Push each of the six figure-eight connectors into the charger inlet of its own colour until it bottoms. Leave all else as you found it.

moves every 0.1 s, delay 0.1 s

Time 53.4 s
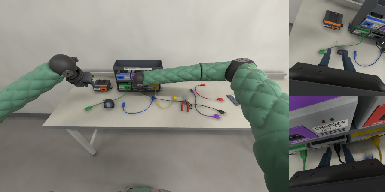C543 R493635416501583556600500499036e612558356 L413597376500585552600500499036e315588275 E500543

R472471464502498500500e480490508 L446498499
R463477458502498500500e471493511 L452498499
R460483458502498500500 L463498499
R459494457502498500500 L479499500
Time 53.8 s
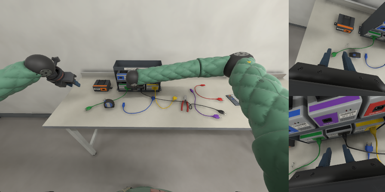C543 R481625402499581559600500502036e603555361 L392597377500585552600500499036e307571256 E500543

R459504458502498500500e456509512 L493498500
R463516463502498500500e457514510 Le501504503
R469522470502498501500e462518507
R481522480
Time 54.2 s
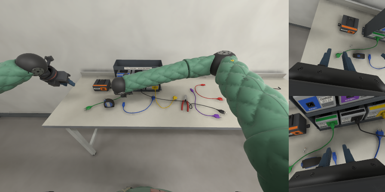C543 R464628387498579561600500504036e587559364 L388597377500585552600500499036e307569254 E500543

R492519489
R498511497
R500507499
R501503499
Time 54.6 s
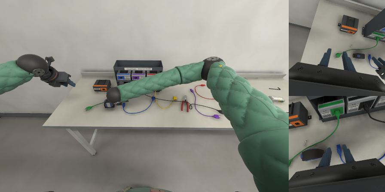C543 R460636383497579561600500505036e584564365 L389597377500585552600500499036e307569255 E500543

hold
hold
hold
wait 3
L502499499
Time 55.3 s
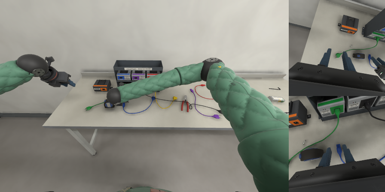C543 R460637383497579561600500505036e584565365 L389597377500585552600500499036e307569255 E500543

hold
hold
hold
R501508498496500499500
R502517498492500499500e499512499
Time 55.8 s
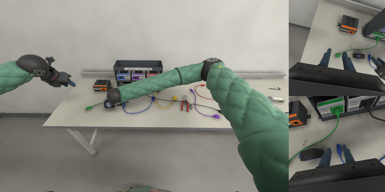C543 R460638383497580560600500505036e584565365 L389597377500585552600500499036e307570255 E500543

R503523498492500500500e499513499
R502523498495500500500
R501519498
R501512499
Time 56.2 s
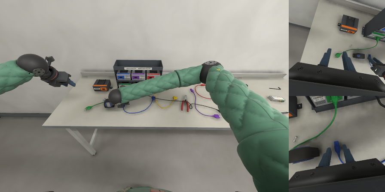C543 R461647382498585553600500505036e584570364 L389597377500585552600500499036e307570255 E500543

R501505499
hold
hold
R501499499500500500464
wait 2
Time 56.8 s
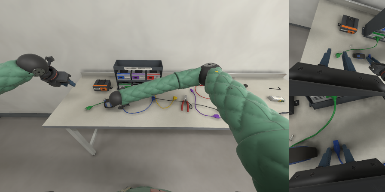C543 R461649382498585553600500505036e584571364 L389597377500585552600500499036e307570255 E500543

hold
hold
hold
R501492499
R501481499
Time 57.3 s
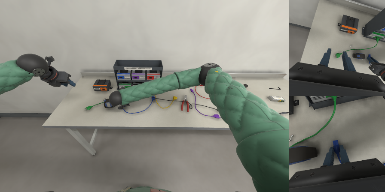C543 R461649382498585553600500505019e584571364 L389597377500585552600500499036e307570255 E500543

R501472499e500485502
R501469499e500482502
R501473499
hold
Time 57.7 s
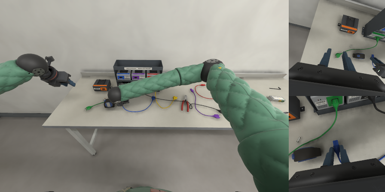C543 R461638382497585553600500505019e585564364 L389597377500585552600500499036e307569255 E500543

R501496499
hold
hold
R498484507500501500500
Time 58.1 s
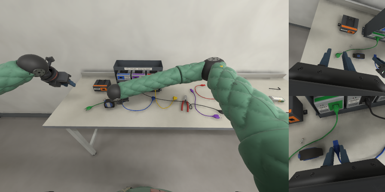C543 R461637382498585553600500505019e585564364 L389597377500585552600500499036e307570255 E500543

R496469516500502500500
R491455524500503500500e490477503
R488451530500503500500e486473504
R488455538500503501500e485478504 Le501503504
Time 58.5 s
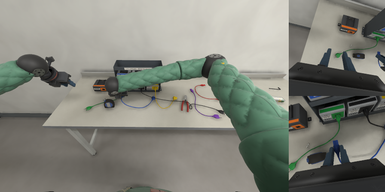C543 R458623390499585553600500502019e582554365 L389597377500585552600500499036e307570255 E500543

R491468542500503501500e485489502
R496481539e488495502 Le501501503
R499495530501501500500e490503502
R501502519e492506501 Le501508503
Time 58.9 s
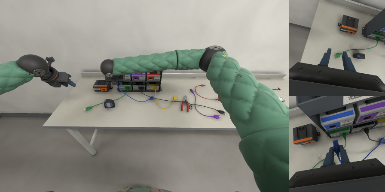C543 R455613406501585553600500498019e580551366 L389598377500585552600500499036e307569255 E500543

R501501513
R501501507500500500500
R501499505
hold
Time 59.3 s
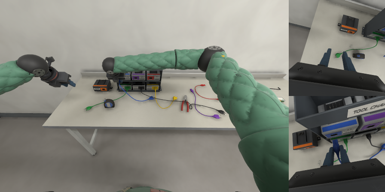C543 R455614412501585553600500498019e579552366 L389597377500585552600500499036e307569254 E500543

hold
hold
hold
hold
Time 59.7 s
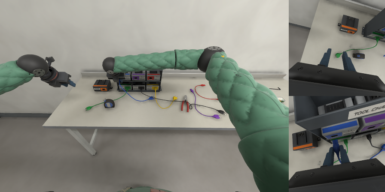C543 R455614412501585553600500498019e579552366 L389597377500585552600500499036e307569255 E500543

R500500496
R499501493499501500500
R499501494
hold
hold
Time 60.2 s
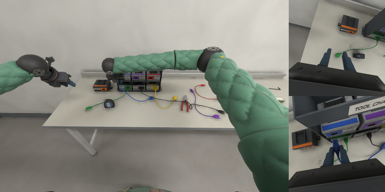C543 R454615411502585552600500497019e578553366 L389597377500585552600500499036e307569255 E500543

hold
hold
R501498502
R502498506
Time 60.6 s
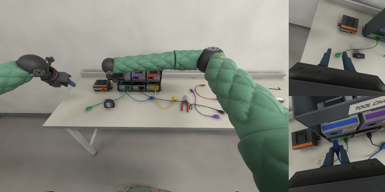C543 R454615411502585552600500497019e578553366 L389597377500585552600500499036e307569255 E500543

R502498508
R502498508
R502498506
R501499504
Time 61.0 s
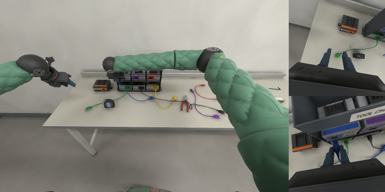C543 R455615415502585552600500497019e578553366 L389597377500585552600500499036e307569254 E500543

R501499503
R501498503
hold
hold
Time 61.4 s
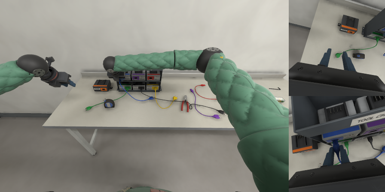C543 R455615416502585552600500497019e578553366 L389597377500585552600500499036e307569255 E500543

hold
hold
R501499501e494500501
R501499504
R500498506
